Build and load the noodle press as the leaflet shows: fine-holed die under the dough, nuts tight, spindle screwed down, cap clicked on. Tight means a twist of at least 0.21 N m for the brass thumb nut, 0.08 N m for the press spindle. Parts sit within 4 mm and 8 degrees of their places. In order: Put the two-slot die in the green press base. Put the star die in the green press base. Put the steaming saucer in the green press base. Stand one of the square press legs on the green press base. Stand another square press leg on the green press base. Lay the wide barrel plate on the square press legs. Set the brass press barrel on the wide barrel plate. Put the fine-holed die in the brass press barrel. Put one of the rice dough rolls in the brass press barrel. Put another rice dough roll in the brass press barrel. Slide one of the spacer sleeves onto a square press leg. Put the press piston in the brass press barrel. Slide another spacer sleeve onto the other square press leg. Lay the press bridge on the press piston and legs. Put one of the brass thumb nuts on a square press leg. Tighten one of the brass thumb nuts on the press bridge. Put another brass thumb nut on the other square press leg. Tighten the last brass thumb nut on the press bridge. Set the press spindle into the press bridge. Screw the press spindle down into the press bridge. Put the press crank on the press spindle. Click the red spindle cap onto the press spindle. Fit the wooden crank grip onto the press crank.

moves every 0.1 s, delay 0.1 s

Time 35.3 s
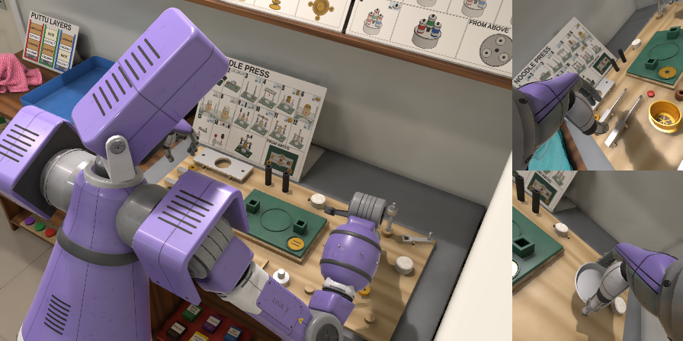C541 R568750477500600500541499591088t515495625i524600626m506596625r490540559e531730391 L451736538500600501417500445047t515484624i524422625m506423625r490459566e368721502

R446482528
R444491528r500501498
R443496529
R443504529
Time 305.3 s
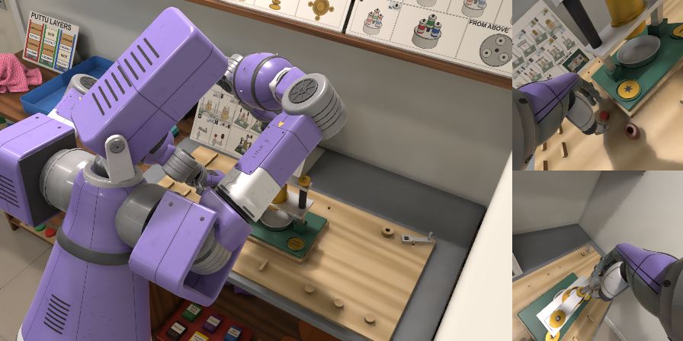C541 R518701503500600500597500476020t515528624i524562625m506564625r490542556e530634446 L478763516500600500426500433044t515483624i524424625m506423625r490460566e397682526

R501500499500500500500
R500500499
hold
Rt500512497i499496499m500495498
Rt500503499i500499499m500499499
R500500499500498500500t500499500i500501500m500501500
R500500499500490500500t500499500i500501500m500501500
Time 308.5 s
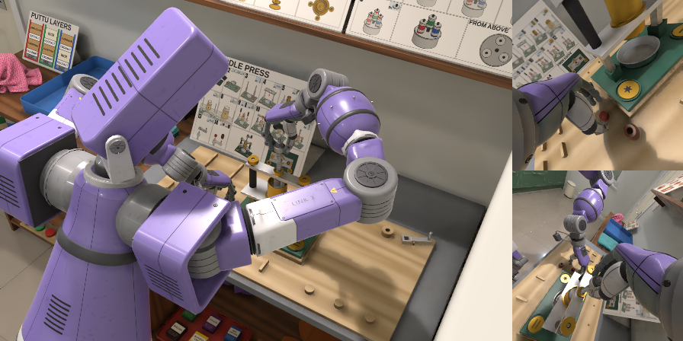C541 R518700503500600500415500553023t515527625i523565626m506566626r490540566e554662421 L478764516500600500426500433044t515483624i524424625m506423625r490460566e397682526

R501501500500518500500t501512497i499496499m500494498r500500498
R501501500500532500500t502516495i499494498m500492498r500500497
R500500500500544500500t502513496i499495498m500493498e504485475
R500500500500548500500i499494498r500500497
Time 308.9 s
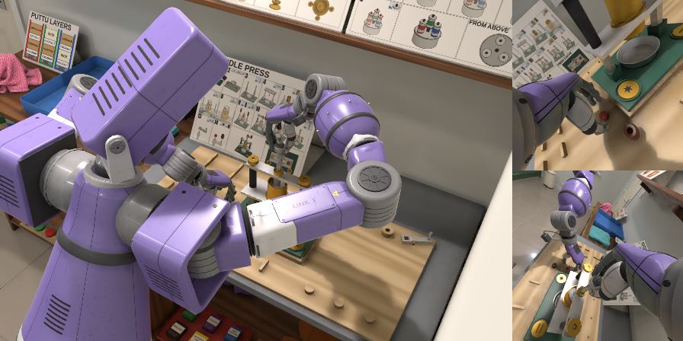C541 R518701503500600500431500573021t515529625i524564626m507566625r490540564e555661417 L478764516500600500426500433044t515483624i524424625m506423625r490460566e397682526

R500500500500549500500t501514496i499493498m499492497r500500497
R500500500500548500500t501516496i499492498m499491497
R500500500500551500500r500501497
R501500501500552500500e489480523
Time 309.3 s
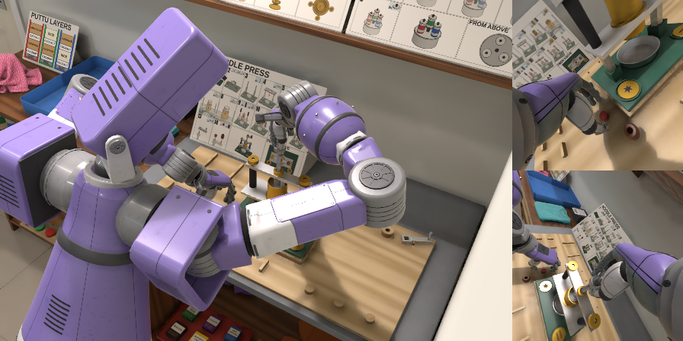C541 R518701503500600499494501600020t515529624i524564625m506566625r490540561e555654412 L478764516500600500426500433044t515483624i524424625m506423625r490460566e397682526

R501501501500555499500r500501497
R501501501500557499500
R501500500501558500500e474483546
R501500500500557500500r500501498
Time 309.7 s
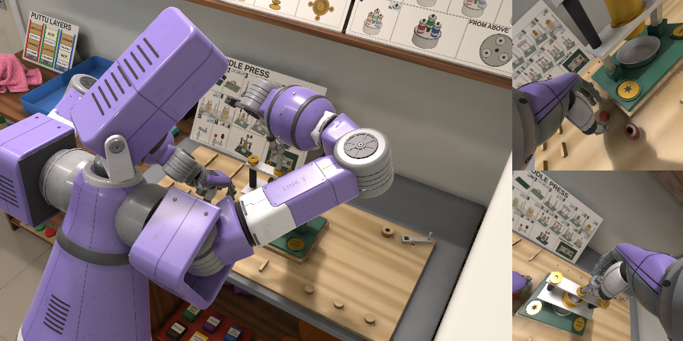C541 R518701503500600500566500575020t516529625i524564625m506565625r490542557e549646425 L478764516500600500426500433044t515483624i524424625m506423625r490460566e397682526

R501501500500558499500e467483543
R501501499499555499500e460473537
R501500499500544499500e465474525
R501500499500532499500e476486517
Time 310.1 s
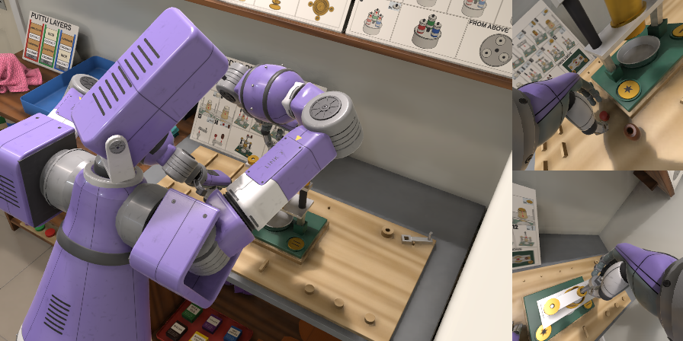C541 R518701503500600500600500504020t516529625i524563625m506564625r490543556e535638442 L478763516500600500426500433044t515483624i524424625m506423625r490460566e397682526

R501500499500518500500
hold
hold
hold
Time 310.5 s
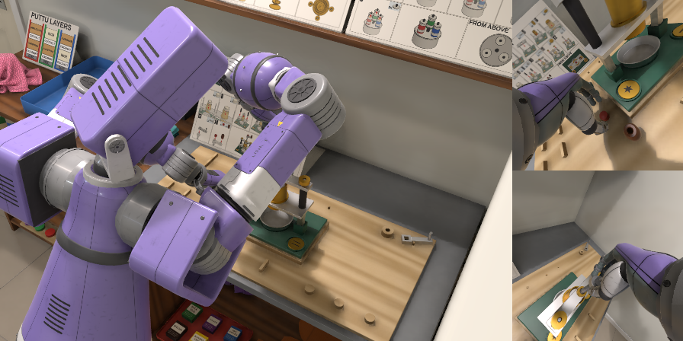C541 R518701503500600500597500474020t516529625i524563625m506564625r490543556e529635447 L478764516500600500426500433044t515483624i524424625m506423625r490460566e397682526

R500500500500500500500
hold
hold
hold
R500500500500500500500
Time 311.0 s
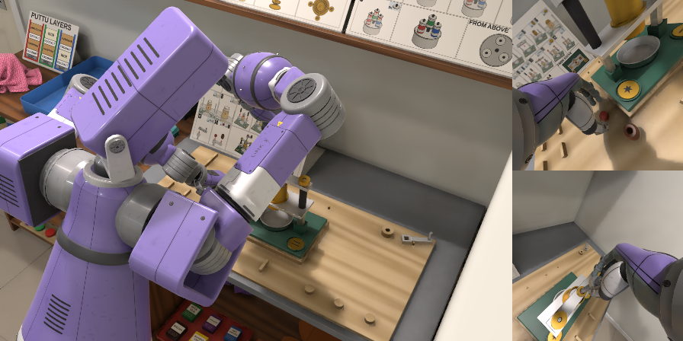C541 R518701503500600500597500474020t515529625i524563625m506564625r490543556e529635447 L478764516500600500426500433044t515483624i524424625m506423625r490460566e397682526

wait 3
R501500499500499500500t500515496i498493498m500494498
R502500499500497500500t500507498i499497499m500497499
R501500499500490500500t500499500i500501500m500501500
R501500499500481500500
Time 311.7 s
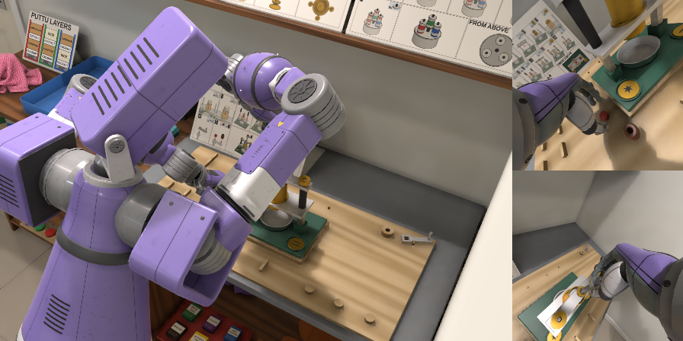C541 R518701503500600500597500477021t516528625i524563625m506564625r490543556e529635447 L478764516500600500426500433044t515483624i524424625m506423625r490460566e397682526

R501500500500465500500t500499500i500502500m500502500
R500500500500452500500t499499500i500502500m500503500e524498468
R500500499500445500500t499497500i500504500m500504500
R500500499500442500500m500502500e532508454
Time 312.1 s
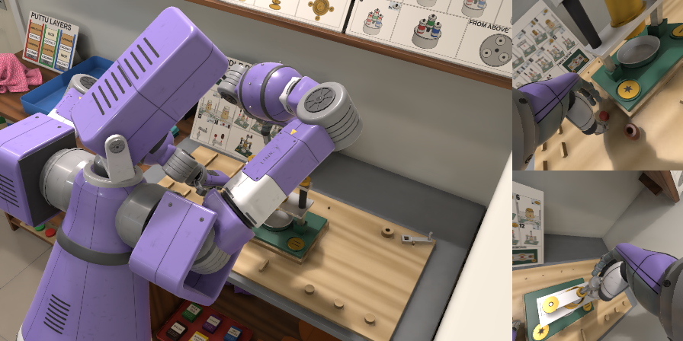C541 R518701503500600500595500530026t516525625i524566625m506567625r490543556e536634439 L478764516500600500426500433044t515483624i524424625m506423625r490460566e397682526

R500499500500442501500m500501500r500500501
R499499500500442501500t500500499r500499505e528519454
R499500500501445500500r500497506
R500500500501449500500r500498507
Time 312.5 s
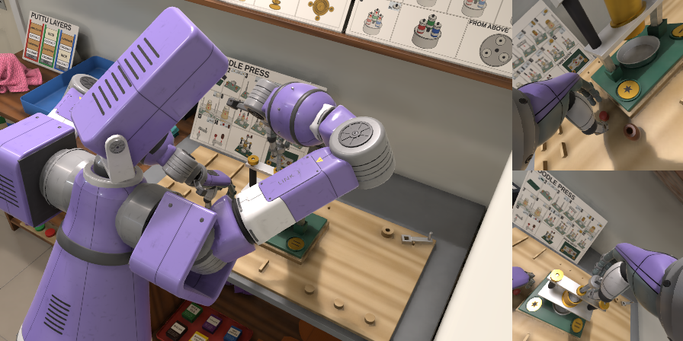C541 R518701503500600499542501591030t515524625i524569625m506569625r490542559e548639420 L478764516500600500426500433044t515483624i524424625m506423625r490460566e397682526

R501499500501452501500t499501500r500499505e512519478
R500499500501454501500r500500504
R500499501501455501500e508523499
R500500501500453501500e507537510
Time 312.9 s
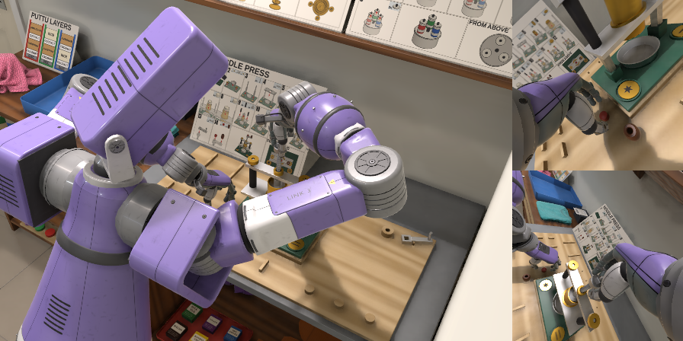C541 R518701503501600500476501597029t515524624i524569625m506569625r490540565e553647411 L478763516500600500426500433044t515483624i524424625m506423625r490460566e397682526

R501500500500452501500e504541520
R501500500500457501500
R500501500500465501500
R499500500500478500500
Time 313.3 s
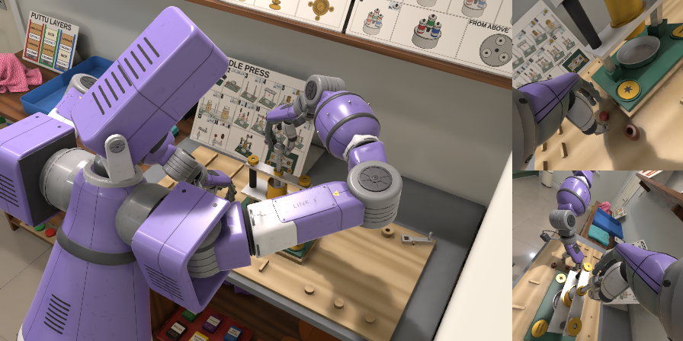C541 R518701503500600500423500564029t515525624i524569625m506569625r490540566e555661418 L478764516500600500426500433044t515483624i524424625m506423625r490460566e397682526

hold
hold
hold
Rt500504500i500496500m500495500
R500500501500501500500t500505500i500495500
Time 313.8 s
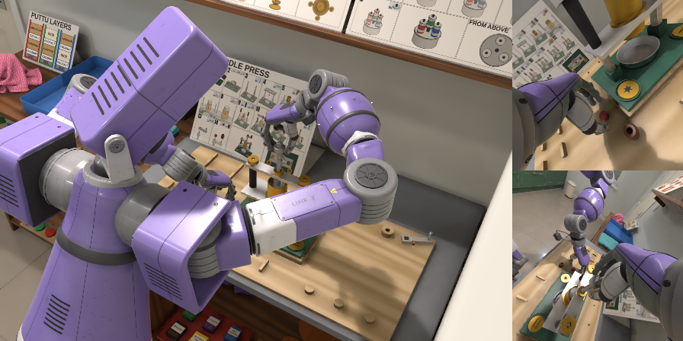C541 R518701503500600500415500553029t515525624i524569625m506569625r490540566e554662421 L478764516500600500426500433044t515483624i524424625m506423625r490460566e397682526

Rt500505500i500495500m500495500
R500500500500501500500t500499500i499495500m500500499
R500500500500508500500t500504499i499498500m500498499
R500500500500518500500t501510497i499496499m500495498r500500498
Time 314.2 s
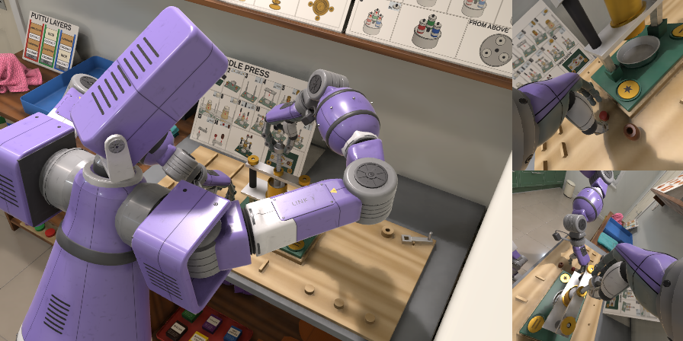C541 R518701503500600500416500554023t515527625i524564626m506566626r490540566e554662421 L478764516500600500426500433044t515483624i524424625m506423625r490460566e397682526

R501500500500532500500t501513497i499496498m500494498r500500497
R501501500500543500500e504485476
R500500500501548500500t501513497i499494498m500493498r500500497
R500500500501548500500t501514496i499493498r500500497
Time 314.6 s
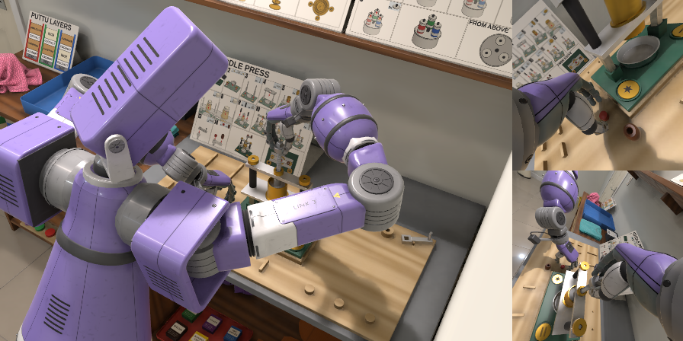C541 R518701503500600499445501584021t515529624i524564625m506565625r490540563e555659414 L478764516500600500426500433044t515483624i524424625m506423625r490460566e397682526

R500500500500549500500t502515496i499492498m500491497
R500501500500550500500r500501497
R501500501500552500500
R501500501500555500500t501515496r500501497
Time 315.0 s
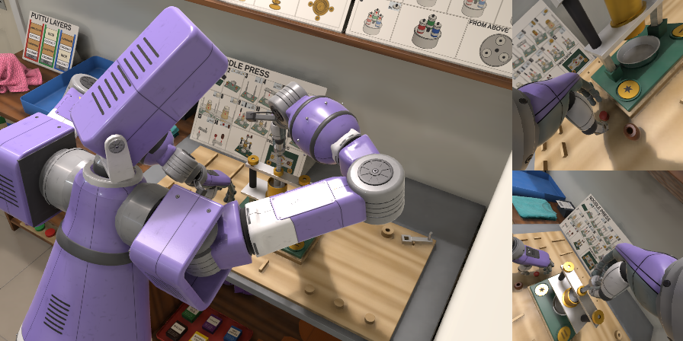C541 R518701503500600499512500599020t515529624i524564625m506565625r490540560e554653414 L478764516500600500426500433044t515483624i524424625m506423625r490460566e397682526

R501501501500556500500
R501500500500556500500e477486545
R501501500500558500500r500501499
R501501500500558499500e465478543 Le500500500
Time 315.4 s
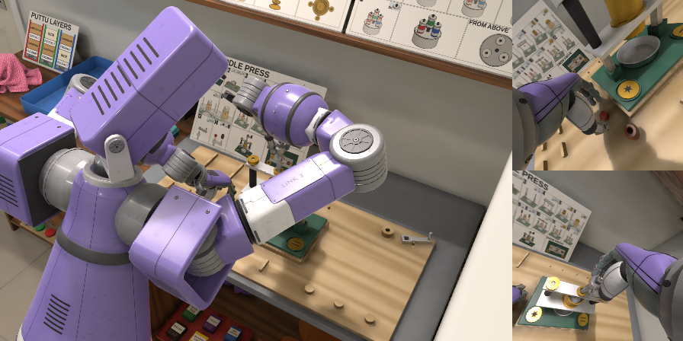C541 R518701503499600500579501562020t516529624i524564625m506564625r490541557e547647430 L478764516500600500426500433044t515483624i524424625m506423625r490460566e397682526

R500501499500554499500e460466534
R501500499500546499500e462468526
R501500499500532500500e473481517
R501500500500517500500
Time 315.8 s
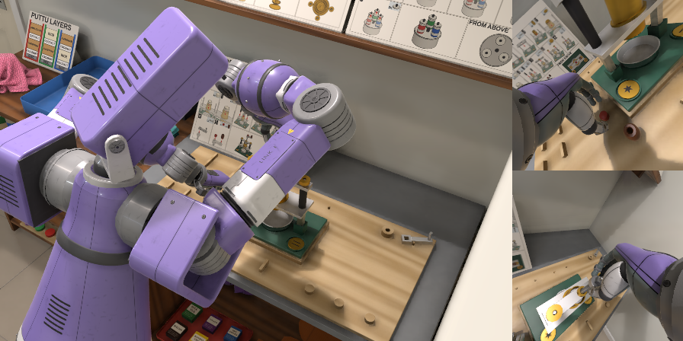C541 R518701503500600500599500489020t515528624i524563625m506564625r490542556e533637444 L478764516500600500426500433044t515483624i524424625m506423625r490460566e397682526

hold
hold
hold
Rt500512497i499495499m500495499r500501500
R501500499500499500500t500503500i500499500m500498500r500501500
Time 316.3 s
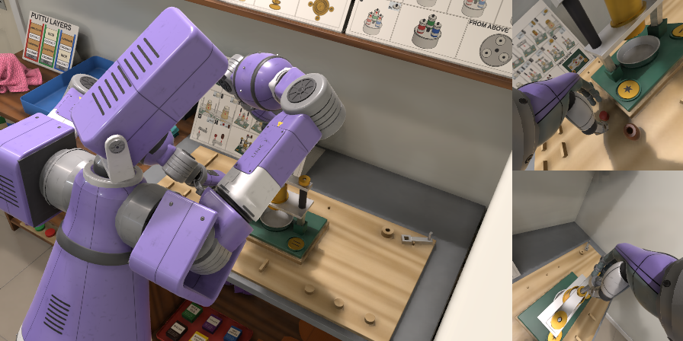C541 R518701503500600500597500475020t515528624i524563625m506564625r490542556e529634447 L478764516500600500426500433044t515483624i524424625m506423625r490460566e397682526

R501500499500492500500t500499500i500501500m500501500r500499500
R501500500500481500500t500499500i500501500r500499500
R500500500500464500500t500499500i500502500m500503500e515495479
R500500500500450500500t499499500i500503500m500503500
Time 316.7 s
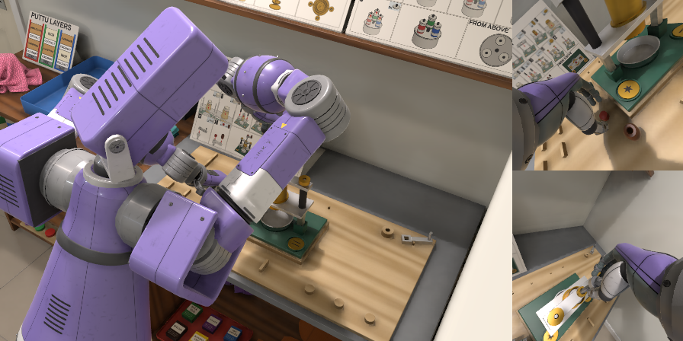C541 R518701503500600500600500493024t516525625i524564625m506565625r490542556e531634445 L478764516500600500426500433044t515483624i524424625m506423625r490460566e397682526

R500500499500444500500t499498500i500503500m500503500
R500500500500442500500e532509455
R499500500500443500500i500502500r500499503
R499500500500444501500t500500499r500499505e526518457
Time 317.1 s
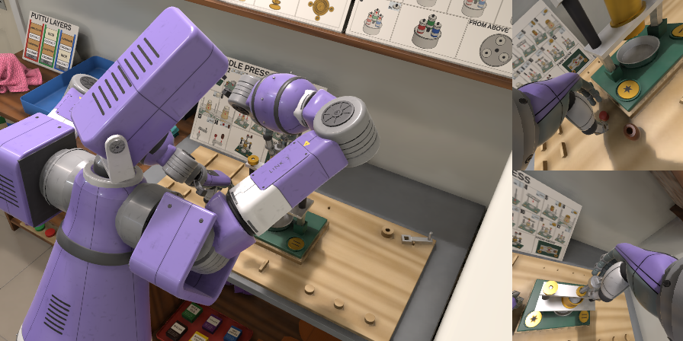C541 R518702503501600499574500567029t515524625i524567626m506569626r490542556e542635429 L478764516500600500426500433044t515483624i524424625m506423625r490460566e397682526

R500500500500446501500i499501500r500498506
R501499500501448501500r500499506
R500499500501452501500
R500499500501454501500r500500503e509518487
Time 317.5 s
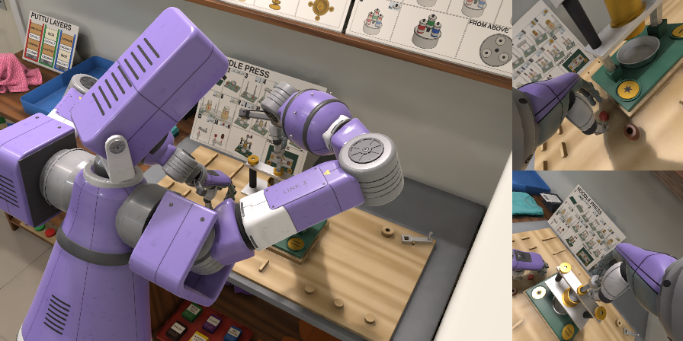C541 R518702503501600499508501600029t515524624i524569625m506569626r490540564e551643414 L478763516500600500426500433044t515483624i524424625m506423625r490460566e397682526

R500499501501455501500e508522498
R500499501500453501500e507535509
R501501500500452501500e505543520
R501500500500457501500
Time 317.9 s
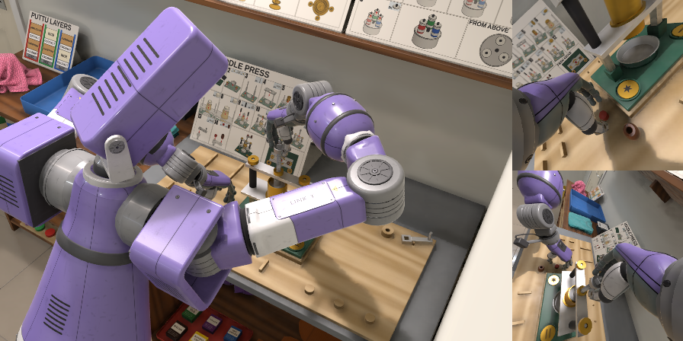C541 R518701503501600499445501584030t515524624i523569625m506569626r490540566e554654413 L478764516500600500426500433044t515483624i524424625m506423625r490460566e397682526

R500501500500465501500
R499499501500479500500
R499500500500492500500
R500500500500498500500
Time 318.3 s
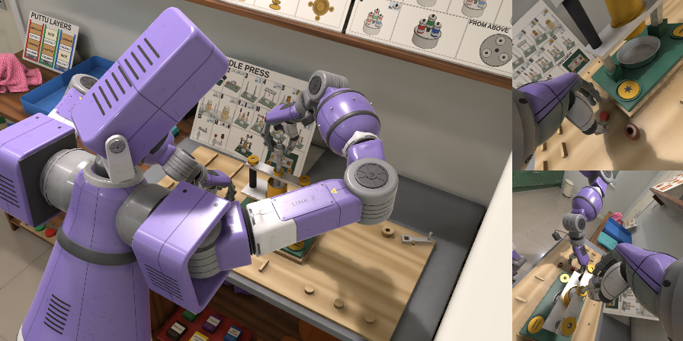C541 R518701503500600500416500554030t515524624i523569625m506569626r490540566e554662421 L478763516500600500426500433044t515483624i524424625m506423625r490460566e397682526

hold
hold
Rt500501501i500498500m500498500
R500501500500501500500t500504501i500495500m500495500
Rt500505500i500495500m500495500
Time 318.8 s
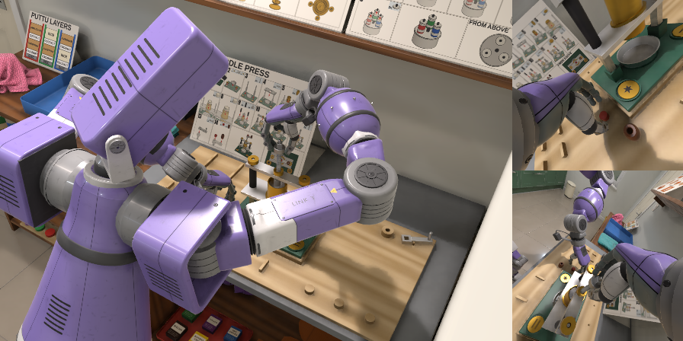C541 R518701503500600500415500553029t515524624i523568625m506568625r490540566e554662421 L478764516500600500426500433044t515483624i524424625m506423625r490460566e397682526

R500500499500501500500t500506500i500494500m500494500
R500500500500508499500t500503499i500499499m500498499
R501500500500518499500t501509498i500497499m500496498r500500499
R501501500500532500500t502515496i499494498m500493497r500500497
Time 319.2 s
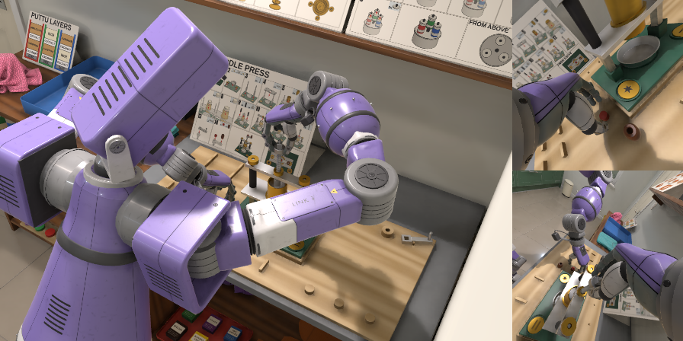C541 R518701503500600500418500557023t515527625i524564626m506565626r490540566e554662420 L478764516500600500426500433044t515483624i524424625m506423625r490460566e397682526

R500500500500544500500t502517495i499492498m500492497e504485475
R500500500500549500500m499491496r500500497
R500500500501548500500i498491497r500500497
R500500500501548500500
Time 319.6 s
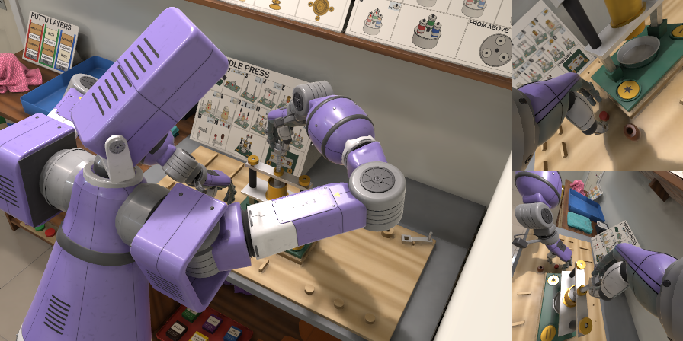C541 R518702503501600499461501592020t515529624i524564625m506565626r490540563e555657413 L478763516500600500426500433044t515483624i524424625m506423625r490460566e397682526

R500500500500549500500m500491497r500501497
R500500501500551500500
R501500501501555500500i499491498r500501497
R501500500501557500500e481483541
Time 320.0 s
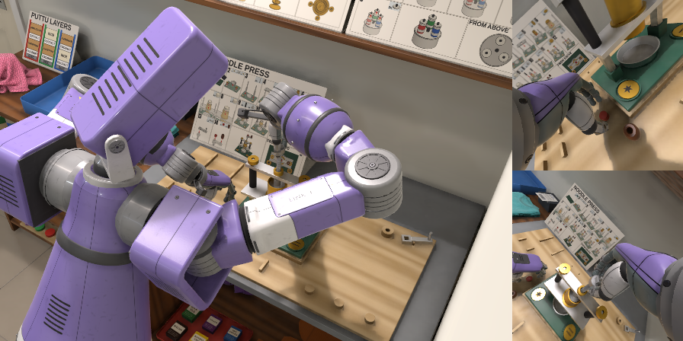C541 R518702503500600499530501595020t515529624i524564625m506564625r490541559e553651417 L478764516500600500426500433044t515483624i524424625m506423625r490460566e397682526

R501500500500558500500
R501500500500557500500r500501499e472487547
R500501500499556500500e466479542 Le500501500
R500500499499554499500e460469536
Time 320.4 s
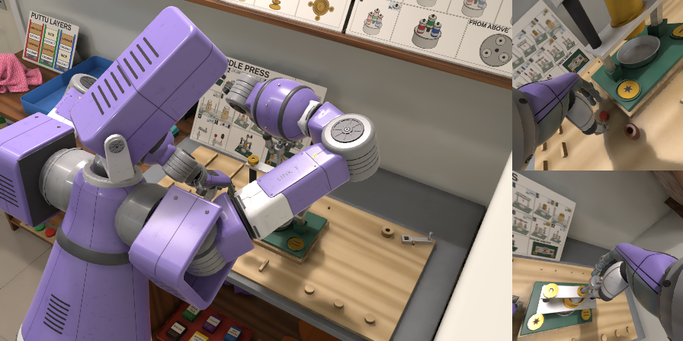C541 R518702503499600500590500543020t516528624i524563625m506564625r490542557e544645434 L478764516500600500426500433044t515483624i524424625m506423625r490460566e397682526

R500500499500546499500t501517495m500493497r500501499e462470527
R501500500500533499500
R501500500500517500500
Re495497503
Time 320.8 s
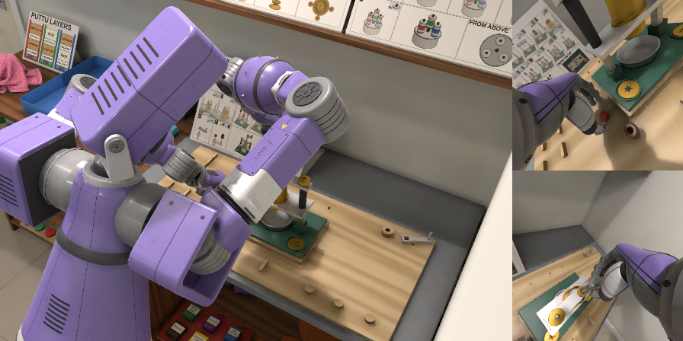C541 R518702503500600500598500480020t515528624i524563625m506564625r490543556e531636446 L478764516500600500426500433044t515483624i524424625m506423625r490460566e397682526

hold
hold
Rt501512497i499495498m500495498
R501499500500498500500t500503499i500499499m500498499
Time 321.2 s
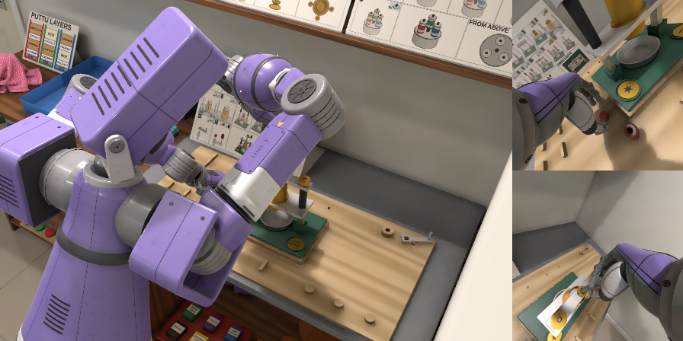C541 R518702503500600500597500475020t515528624i524563625m506564625r490543556e529635447 L478763516500600500426500433044t515483624i524424625m506423625r490460566e397682526

R501499500500491500500t500499500i500501500m500501500
R500500499500481500500t500499500i500501500m500501500
R500500500500466500500t500499500i500502500m500502500
R500500500500452500500t500498500i500503500m500503500
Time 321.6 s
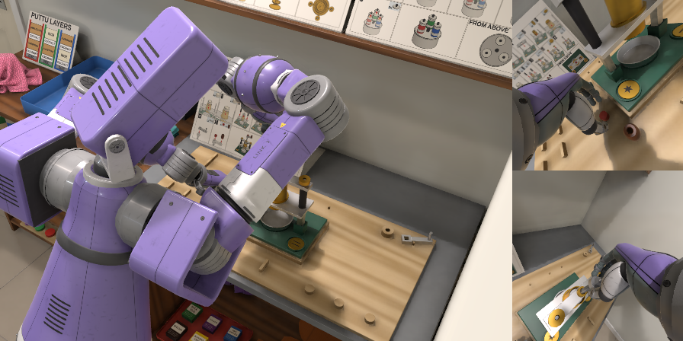C541 R518702503500600500599500488024t515526625i524564625m506565625r490543556e531634445 L478764516500600500426500433044t515483624i524424625m506423625r490460566e397682526

R500499500500445500500t500497500i500503500m500503500e530502459
R500500499500443500500
R499500500500443501500t499500500i500502500r500499503e531514453
R499500500500444501500t500501500m500501500r500498506
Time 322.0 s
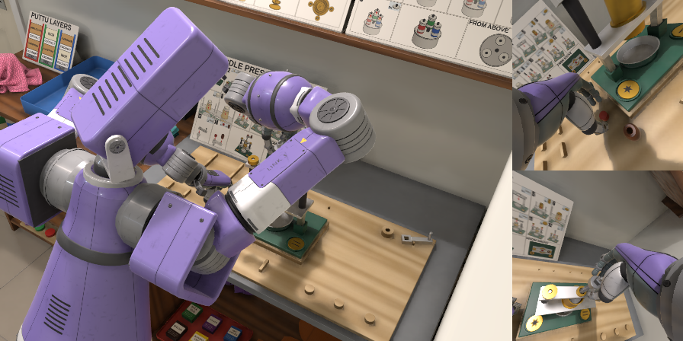C541 R518702503501600499581500558029t515523625i524567625m506568625r490543556e542636430 L478764516500600500426500433044t515483624i524424625m506423625r490460566e397682526

R500500500501446501500i499501500r500497507e521519461
R500500500501448501500t500501500r500499506
R501499500501451501500r500500504
R501500500500455501500r500500503
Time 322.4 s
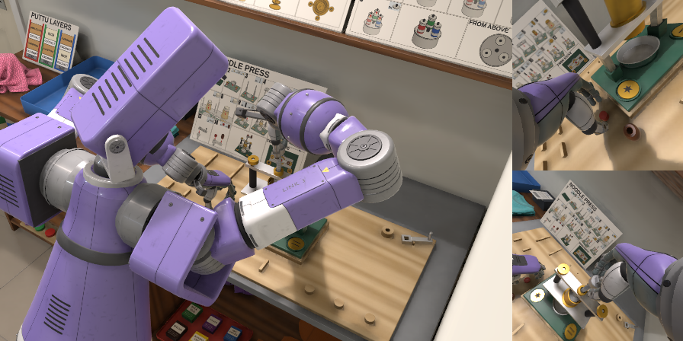C541 R518702503501600499516501599030t515524625i524569625m506569625r490540563e551643414 L478764516500600500426500433044t515483624i524424625m506423625r490460566e397682526

R500500501500456501500
R500500501500454501500e507535508
R500500500500452501500e505542517
R501501500500457501500
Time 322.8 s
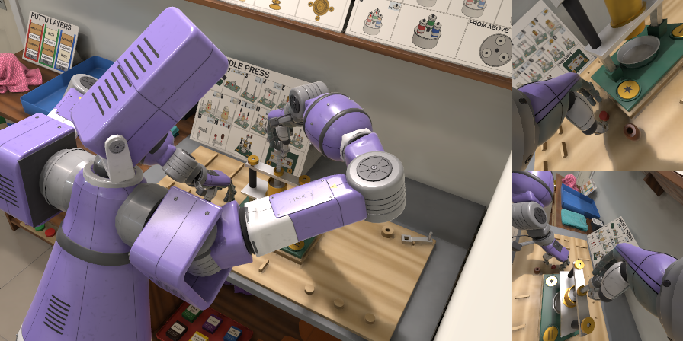C541 R518702503501600499452501588029t515524625i523569625m506569625r490540566e554654413 L478763516500600500426500433044t515483624i524424625m506423625r490460566e397682526

R500500500501465501500
R499500500500478500500
hold
hold
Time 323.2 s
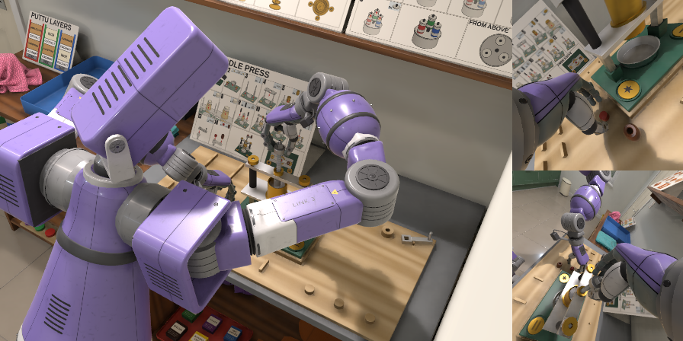C541 R518702503500600500416500555029t515524625i523569625m506569625r490540566e554663421 L478764516500600500426500433044t515483624i524424625m506423625r490460566e397682526

R501500500500500500500
hold
hold
Rt500502500i500499500m500498500
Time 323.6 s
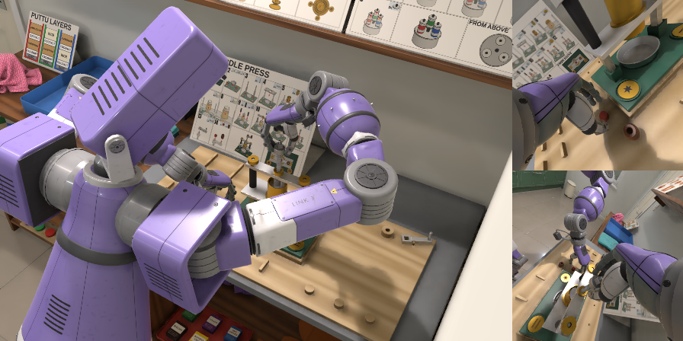C541 R518702503500600500415500553029t515524625i523569625m506569625r490540566e554663421 L478764516500600500426500433044t515483624i524424625m506423625r490460566e397682526

Rt500506500i500496500m500495500
Rm500495500
R500500500500502500500t500505500i500496500m500498500
R500500500500509500500t500500499i500495500m500500499
R500501500500519500500t500506499i500499500m500497499
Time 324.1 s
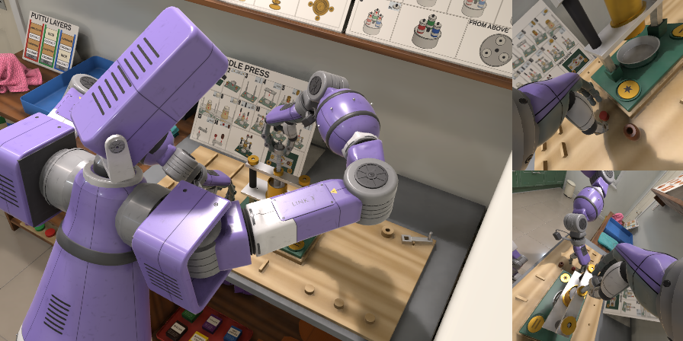C541 R518702503500600500416500554023t515527625i524565625m506566626r490540566e554662421 L478764516500600500426500433044t515483624i524424625m506423625r490460566e397682526

R500501500500532500500t501512497i499497499m500493498r500500498
R500501500500542500500t502514496i499497498r500500497e504487477
R500500500500546500500i499495498
R500500500500547500500t502513496i499494498m499492497r500500497
